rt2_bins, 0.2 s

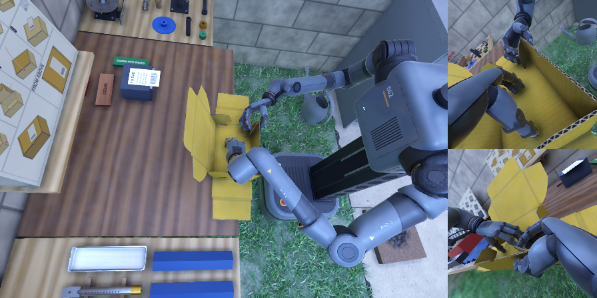R 472 -75 813, 6 97 -23, 100 -6 1, 27, tips 17 28 123, 25 66 124, 6 77 124, -15 71 121. L 551 41 779, 1 -2 -100, 6 100 -2, 79, tips 17 1 124, 28 -95 125, 6 -95 125, -17 -95 121. Base. Camera 739 360 1636, -16 -38 -91, -99 3 16

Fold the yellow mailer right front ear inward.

0 130 132 128 128 128 128 208 128 131 127 128 125 128 128 126 128 128 128 128 128 128 128 128 128 128 83 128 128 128 128 128 128 128 128 128 128 128 128 128 128 128
